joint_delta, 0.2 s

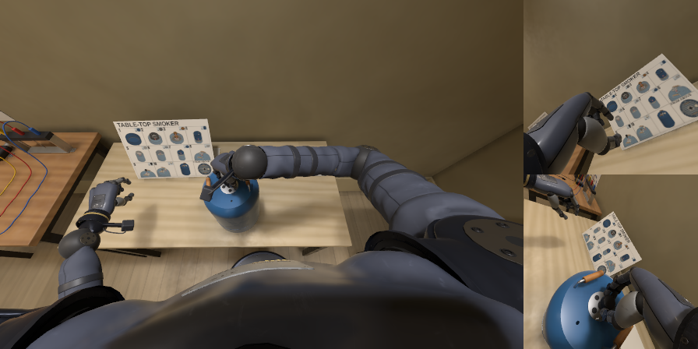R joints 52 20 -76 124 28 -87 56, 393 52 331, 0 1 -100, 82 57 0, 22, tips 14 25 124, 24 62 126, 6 63 125, -10 42 56, -22 41 52. L joints -24 19 25 114 54 -29 -29, 458 406 261, 57 0 -82, -82 0 -57, 17, tips 16 -25 124, 15 -69 125, 7 -44 74, -10 -40 65, -21 -40 59. Torso joints 889. Base. Head -10 60. Camera 116 -12 823, 49 -9 -87, -17 -98 0

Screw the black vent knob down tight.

R497482492502466453555487t500499500i500501500m500501500r501500500l501499501 L500499501502498498501499t500501500i500500500m500500500r500500500l500500500 B500500500 E501499
